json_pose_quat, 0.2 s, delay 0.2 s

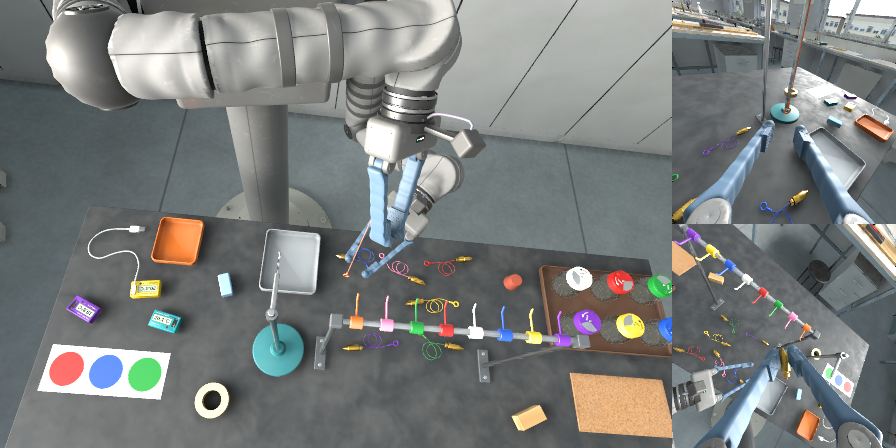R 488 171 426, 57 -8 -81, 47 -78 41, 12. L 438 184 138, 59 -73 -35, -78 -62 0, 31. Camera 700 18 949, -40 14 -91, 14 99 10
{"right": {"position": [0.488, 0.171, 0.426], "rotation": [0.135, 0.903, 0.303, 0.273], "gripper": 0.012}, "left": {"position": [0.438, 0.184, 0.138], "rotation": [0.247, 0.739, -0.356, 0.516], "gripper": 0.031}}

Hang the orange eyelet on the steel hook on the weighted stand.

{"right": {"position": [0.491, 0.166, 0.427], "rotation": [0.136, 0.936, 0.186, 0.267], "gripper": 0.008}, "left": {"position": [0.453, 0.161, 0.149], "rotation": [0.240, 0.743, -0.346, 0.519], "gripper": 0.028}}
